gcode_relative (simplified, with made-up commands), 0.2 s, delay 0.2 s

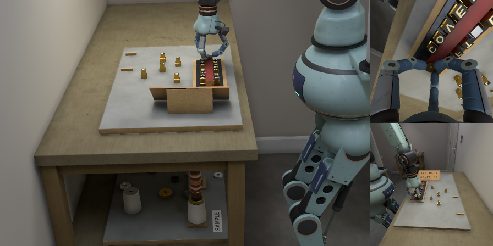R 373 -112 50, 1 -1 -100, 100 8 1, 20, tips 0 -19 133, 15 6 132, -11 15 132. Base. Camera 390 1538 722, 4 -87 -49, -100 -2 -4

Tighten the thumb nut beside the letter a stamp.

G91 G1 X0.0 Y0.0 Z0.0 A0.0 B0.0 C0.0 S28.4
M100 (index) -1.6 3.4 -0.1
M100 (middle) -2.7 -3.6 -0.1
